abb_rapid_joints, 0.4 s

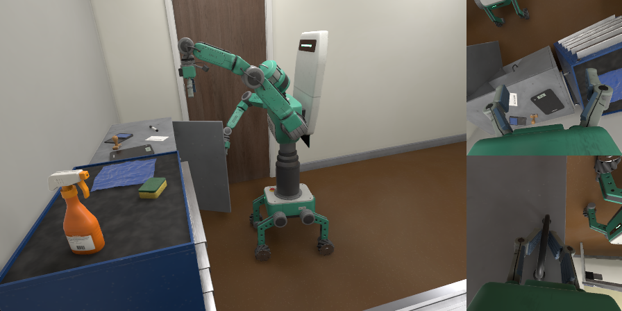R joints 95 67 43 105 -58 -20 -60, 453 -361 557, 25 53 -81, -90 43 0, 12. L joints 148 5 -4 34 -2 -114 -7, 538 358 1203, 0 0 -100, 0 100 0, 116. Torso joints 117. Base. Camera 378 1695 1439, -1 -92 -39, -100 4 -8
T_ROB_R: MoveAbsJ [95.4,66.6,43.0,104.6,-58.0,-20.1,-60.3], vmax, fine, tool0;
T_ROB_R: g_MoveTo 11.8;
T_ROB_L: MoveAbsJ [148.0,5.2,-4.2,34.0,-2.1,-113.6,-7.2], vmax, fine, tool0;
T_ROB_L: g_MoveTo 116.0;
Set_torso [116.9];
Set_base [0.0,0.0,0.0];

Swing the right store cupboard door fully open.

T_ROB_R: MoveAbsJ [90.7,76.5,50.2,95.7,-46.6,-33.3,-81.4], vmax, fine, tool0;
T_ROB_R: g_MoveTo 0.4;
T_ROB_L: MoveAbsJ [148.2,5.2,-4.2,34.4,-2.2,-113.3,-7.2], vmax, fine, tool0;
Set_base [-0.1,0.1,0.0];
